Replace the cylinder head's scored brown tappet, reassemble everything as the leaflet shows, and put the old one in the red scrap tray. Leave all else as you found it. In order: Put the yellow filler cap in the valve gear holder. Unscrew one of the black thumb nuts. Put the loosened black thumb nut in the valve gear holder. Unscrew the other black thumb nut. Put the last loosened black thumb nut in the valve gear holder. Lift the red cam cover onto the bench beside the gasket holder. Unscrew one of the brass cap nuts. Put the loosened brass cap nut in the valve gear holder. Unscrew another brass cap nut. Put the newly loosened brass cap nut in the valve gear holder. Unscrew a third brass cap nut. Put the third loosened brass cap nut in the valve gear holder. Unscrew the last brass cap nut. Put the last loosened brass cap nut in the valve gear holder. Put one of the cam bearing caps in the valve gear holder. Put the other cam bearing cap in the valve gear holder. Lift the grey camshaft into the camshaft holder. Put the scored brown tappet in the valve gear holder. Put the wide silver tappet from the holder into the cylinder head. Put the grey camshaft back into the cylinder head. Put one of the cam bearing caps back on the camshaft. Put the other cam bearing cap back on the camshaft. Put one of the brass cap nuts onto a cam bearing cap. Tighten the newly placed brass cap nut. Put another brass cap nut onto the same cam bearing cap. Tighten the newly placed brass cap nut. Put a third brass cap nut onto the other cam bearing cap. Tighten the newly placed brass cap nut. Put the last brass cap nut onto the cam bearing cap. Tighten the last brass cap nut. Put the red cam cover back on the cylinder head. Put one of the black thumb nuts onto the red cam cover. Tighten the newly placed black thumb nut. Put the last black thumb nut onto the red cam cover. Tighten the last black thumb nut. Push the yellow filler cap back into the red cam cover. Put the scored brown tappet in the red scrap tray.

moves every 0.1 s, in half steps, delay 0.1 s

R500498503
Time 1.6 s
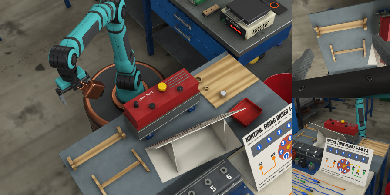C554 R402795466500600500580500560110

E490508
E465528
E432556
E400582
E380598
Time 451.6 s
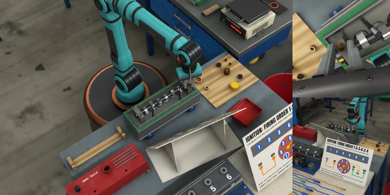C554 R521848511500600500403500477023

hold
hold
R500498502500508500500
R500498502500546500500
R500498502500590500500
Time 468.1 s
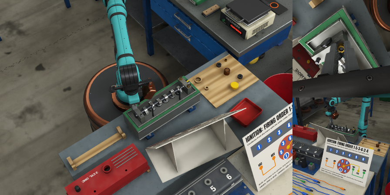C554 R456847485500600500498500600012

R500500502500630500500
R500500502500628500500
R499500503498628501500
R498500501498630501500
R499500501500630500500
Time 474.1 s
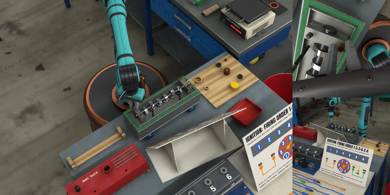C554 R456847485500600500406500535012

hold
R499498503500508500500
R499498503500544500500
R499498503500586500500
R499498503500616500500
R499498503500626500500
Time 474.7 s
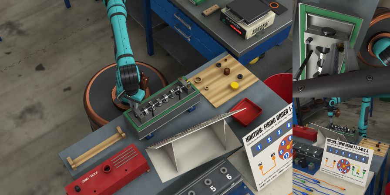C554 R456847485500600500423500564012

R499498501499626499500
R499498502498626499500
R499498502500626500500
R500498502500628500500
R500498502500628500500
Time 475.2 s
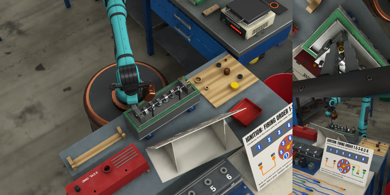C554 R456847485500600500503500600012

R500498502498626500500
R498498501498626501500
R498498501500626500500
R499498501500628500500
R499498502499628502500
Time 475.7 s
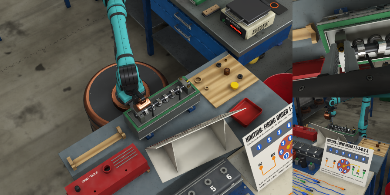C554 R456848485500600500586499551012

R499498502499626502500
R500498502500626500500
R498498502500626500500
R498498501500628500500
R498498501500628500500
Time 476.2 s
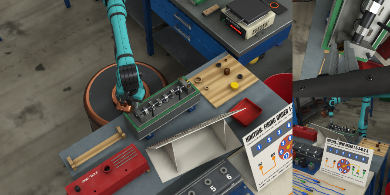C554 R456848485500600500584499446012

R498498501500626500500
R499498502500626500500
R499498502502626501500
R498498501500628500500
R498498502500628500500
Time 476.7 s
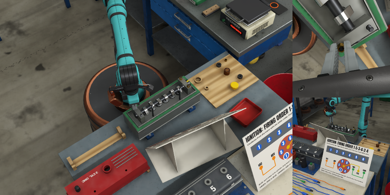C554 R456848485500600500509500400012

R498498502500626500500
R499498503502618499500
R498498501500582500500
R498498501500540500500
hold
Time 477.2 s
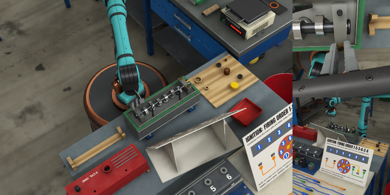C554 R456848485500600500426500433012

hold
hold
R499498502500500500514
R499498502500500500511
hold
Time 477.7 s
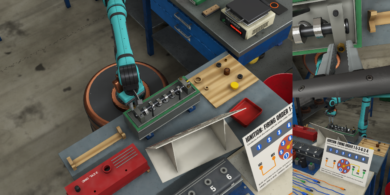C554 R456848484500600500423500437023

hold
R500498503500476500500
R500498503500432500500
R500498503500396500500
R500498503500378500500
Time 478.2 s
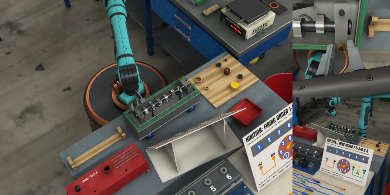C554 R456848485500600500441500419023

R499498503500374500500
R499496503500372500500
R498496502498372500500
R500498502498374500500
R499498502498374499500
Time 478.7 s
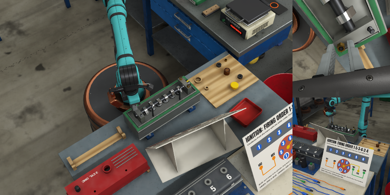C554 R456848485500600500545500411023

R499498502500374500500
R499498502500372500500
R500498503500372500500
R499498503500372500500
R499498502498374501500
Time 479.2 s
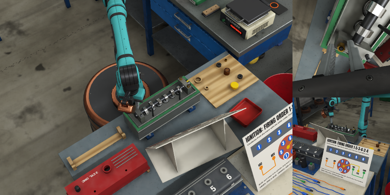C554 R456848485500600500600500491023

R500498502498374500500
R500498502500374500500
R499498502500374500500
R499498502501374498500
R500498503501372498500
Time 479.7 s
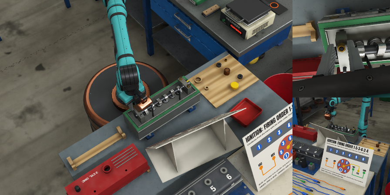C554 R456848484500600500569500572023

R500498503500372500500
R499498503500372500500
R499496502500374500500
R500498502500374500500
R500498502500374500500
